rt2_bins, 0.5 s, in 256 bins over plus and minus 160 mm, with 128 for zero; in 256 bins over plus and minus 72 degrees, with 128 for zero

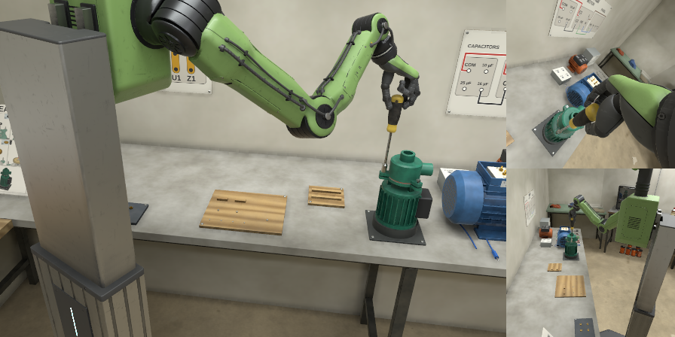R 608 -397 385, -2 -3 -100, 74 -67 0, 28, tips 7 25 123, 26 67 125, 5 69 125, -10 43 56. Base. Camera -530 -760 767, 72 52 -46, 60 -80 2

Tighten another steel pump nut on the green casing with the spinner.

0 129 130 128 109 144 167 163 134 126 129 126 130 129 129 129 129 128 125 135 128 128 128
